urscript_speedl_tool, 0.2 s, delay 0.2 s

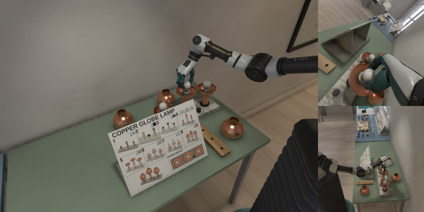R 119 623 928, 1 100 0, -81 1 -58, 38, tips 16 18 124, 24 70 125, 6 71 125, -10 41 64, -21 39 57. Base. Camera 857, -3 64 77, 100 5 0

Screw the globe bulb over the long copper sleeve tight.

speedl(in_tool([0.000, 0.000, 0.000, 0.00, -0.01, 0.63]), a=5)
rq_move(197)
set_thumb([0.000, 0.000, 0.000])
set_index([0.000, -0.006, -0.001])
set_middle([-0.004, -0.008, -0.001])
set_ring([0.000, 0.000, -0.007])
set_little([-0.001, 0.001, -0.006])
set_base([0.000, 0.000, 0.00])
